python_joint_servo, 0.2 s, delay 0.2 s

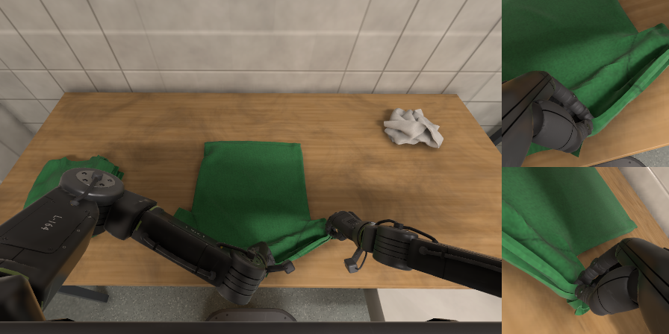R joints 16 69 -66 125 7 -40 58, 346 -221 839, 0 0 -100, 91 41 1, 0, tips 14 44 101, 18 50 107, 3 45 104, -11 42 102, -23 43 92. L joints 57 18 -117 121 15 -76 143, 263 -56 843, -23 -44 -87, -93 -16 33, 0, tips 12 -44 99, 15 -49 105, 3 -47 104, -11 -44 102, -23 -45 92. Torso joints 815. Base. Head 0 55. Camera 124 -2 1475, 57 0 -82, 0 -100 0
right.servo_j([0.272, 1.212, -1.160, 2.182, 0.129, -0.706, 1.010])
right.gripper.move(0.000)
right.move_thumb(0.014, 0.044, 0.101)
right.move_index(0.018, 0.050, 0.107)
right.move_middle(0.003, 0.045, 0.104)
right.move_ring(-0.011, 0.042, 0.102)
right.move_little(-0.023, 0.043, 0.092)
left.servo_j([0.990, 0.315, -2.047, 2.112, 0.260, -1.334, 2.492])
left.gripper.move(0.000)
left.move_thumb(0.012, -0.044, 0.099)
left.move_index(0.015, -0.049, 0.105)
left.move_middle(0.003, -0.047, 0.104)
left.move_ring(-0.011, -0.044, 0.102)
left.move_little(-0.023, -0.045, 0.092)
torso.move(0.815)
base.move(0.000, 0.000, 0.000)
head.move(0.000, 0.960)

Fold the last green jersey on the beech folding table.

right.servo_j([0.266, 1.216, -1.161, 2.182, 0.121, -0.697, 1.012])
right.move_thumb(0.016, 0.063, 0.090)
right.move_index(0.016, 0.029, 0.098)
right.move_middle(0.004, 0.041, 0.102)
right.move_ring(-0.011, 0.041, 0.102)
left.servo_j([0.984, 0.313, -2.055, 2.109, 0.250, -1.329, 2.499])
left.move_thumb(0.016, -0.058, 0.092)
left.move_index(0.017, -0.033, 0.099)
left.move_middle(0.004, -0.043, 0.101)
